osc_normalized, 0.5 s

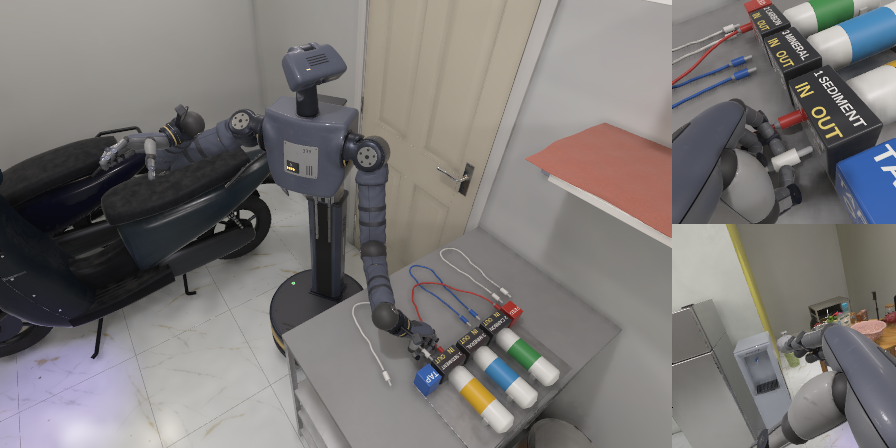R 495 -315 499, 88 17 -43, 34 -87 35, 96, tips 15 -12 123, 21 106 124, 4 106 125, -13 107 122, -28 104 102. L 448 538 23, 22 31 -92, 81 -58 0, 4, tips 18 -33 106, 18 -59 108, 7 -45 63, -10 -43 57, -22 -42 51. Camera 1071 480 1058, -69 -26 -67, -36 93 1

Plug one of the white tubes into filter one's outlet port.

[0.000, 0.000, 0.000, 0.000, 0.000, 0.000, -1.00, 0.000, 0.000, 0.000, 0.000, 0.000, 0.000, 0.000, 0.000, 0.000, 0.000, 0.000, 0.000, 0.000, 0.000, 0.000, 0.032, 0.053, -0.005, 0.000, 0.000, 0.000, 1.00, 0.000, 0.000, 0.000, 0.000, 0.000, 0.000, 0.000, 0.000, 0.000, 0.000, 0.000, 0.000, 0.000, 0.000, 0.000]
